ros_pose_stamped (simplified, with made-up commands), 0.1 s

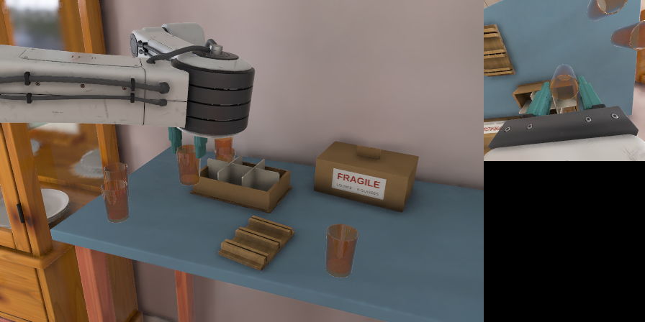R 833 -71 134, 0 0 -100, 2 100 0, 52. Base. Camera 136 -533 461, 83 40 -39, 43 -90 0
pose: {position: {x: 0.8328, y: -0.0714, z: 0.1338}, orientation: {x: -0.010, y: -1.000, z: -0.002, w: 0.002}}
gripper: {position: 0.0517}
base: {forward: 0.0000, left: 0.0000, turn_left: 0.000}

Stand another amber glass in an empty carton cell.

pose: {position: {x: 0.8720, y: -0.0789, z: 0.1604}, orientation: {x: -0.011, y: -1.000, z: -0.001, w: 0.000}}
gripper: {position: 0.0468}
